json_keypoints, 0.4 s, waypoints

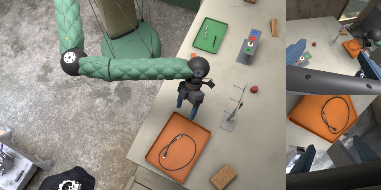R 960 -75 191, 41 -44 -80, 91 13 40, 80. L 641 367 437, 88 -27 -38, -19 -96 23, 110. Camera 1214 -307 1230, -36 9 -93, 45 89 -9
{"right": {"points": [910.2, -22.4, 286.2, 914.5, -82.1, 170.8, 1005.3, -68.9, 210.7]}, "left": {"points": [535.2, 399.3, 482.6, 628.9, 305.1, 451.5, 653.8, 429.2, 422.1]}}

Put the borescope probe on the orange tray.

{"done": true}
